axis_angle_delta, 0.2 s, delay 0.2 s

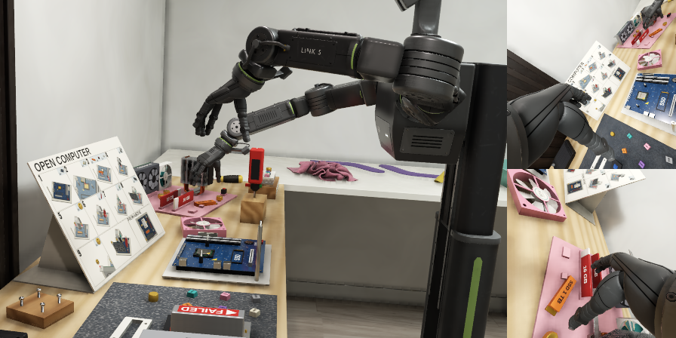R 611 -400 89, 13 -15 -98, 78 63 0, 81, tips 13 -10 103, 20 89 104, 5 90 105, -8 33 56, -18 33 50. L 494 294 351, 0 0 -100, -87 50 0, 81, tips 13 10 103, 18 -89 104, 3 -90 105, -11 -90 102, -24 -88 86. Base. Camera 396 1416 513, 3 -98 -20, -100 -5 6

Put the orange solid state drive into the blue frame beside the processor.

right position: 0.0 0.1 -2.3; rotation: -0.89 -0.40 0.21 0.3; thumb: 0.0 0.0 0.0; index: 0.0 0.0 0.1; middle: 0.0 0.0 0.0; little: -0.1 0.0 -0.1
left position: 0.0 0.0 0.0
base: 0.0 0.0 0.0
